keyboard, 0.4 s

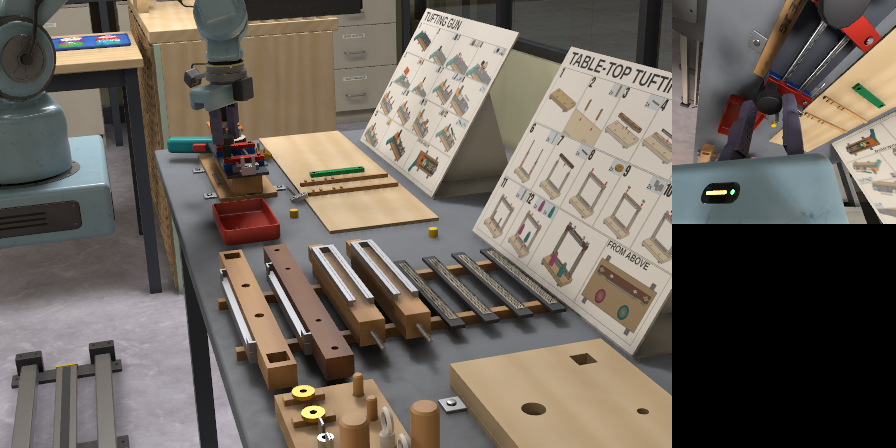R -192 357 1504, 1 100 1, 50 -1 86, 32. Base. Camera 1218, -1 33 94, 100 4 0

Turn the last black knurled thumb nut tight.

> a13 w1 q52
